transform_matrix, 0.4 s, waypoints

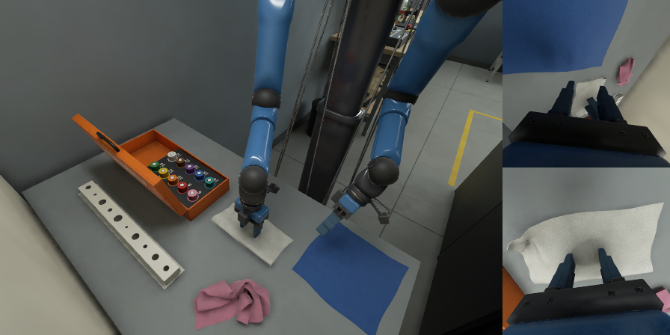R 421 -6 22, 0 0 -100, 0 100 0, 45. L 317 186 95, 56 -25 -79, 82 0 58, 44. Base. Camera 772 252 701, -58 -44 -69, -63 77 4
right matrix: -1.000 -0.001 0.001 0.421 -0.001 1.000 -0.001 -0.006 -0.001 -0.001 -1.000 0.022; gripper: 0.045
left matrix: 0.147 0.818 0.556 0.317 0.968 -0.004 -0.252 0.186 -0.204 0.575 -0.792 0.095; gripper: 0.044
base: 0.000 0.000 0.000

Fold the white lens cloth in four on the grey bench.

right matrix: -1.000 -0.001 0.001 0.421 -0.001 1.000 -0.001 -0.007 -0.001 -0.001 -1.000 0.014
left matrix: 0.147 0.818 0.556 0.317 0.968 -0.004 -0.251 0.186 -0.204 0.575 -0.792 0.095
